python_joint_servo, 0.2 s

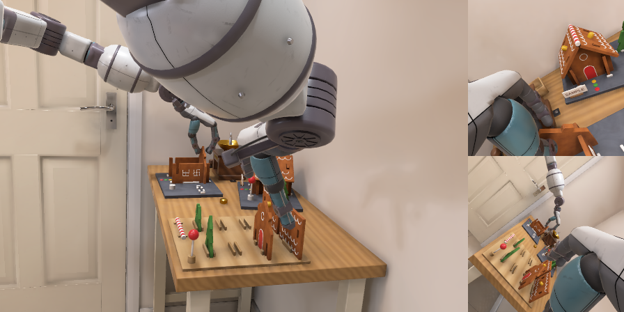R joints -38 114 36 108 -11 37 61, 635 -260 259, 33 34 -88, -12 94 32, 119, tips 21 -14 152, 30 130 154, 6 130 155. L joints 103 78 -105 83 82 -29 14, 725 654 130, 5 0 -100, -100 -4 -5, 22, tips 21 -37 153, 30 -79 155, 6 -79 154. Torso joints 502. Base. Camera 371 -930 480, 28 93 -22, 96 -27 6
right.servo_j([-0.662, 1.994, 0.627, 1.878, -0.190, 0.653, 1.071])
right.gripper.move(0.119)
right.move_thumb(0.021, -0.014, 0.152)
right.move_index(0.030, 0.130, 0.154)
right.move_middle(0.006, 0.130, 0.155)
left.servo_j([1.800, 1.358, -1.827, 1.449, 1.425, -0.509, 0.252])
left.gripper.move(0.022)
left.move_thumb(0.021, -0.037, 0.153)
left.move_index(0.030, -0.079, 0.155)
left.move_middle(0.006, -0.079, 0.154)
torso.move(0.502)
base.move(0.000, 0.000, 0.000)

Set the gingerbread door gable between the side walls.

right.servo_j([-0.649, 1.991, 0.624, 1.881, -0.195, 0.655, 1.077])
left.servo_j([1.900, 1.374, -1.880, 1.493, 1.397, -0.559, 0.289])
torso.move(0.500)
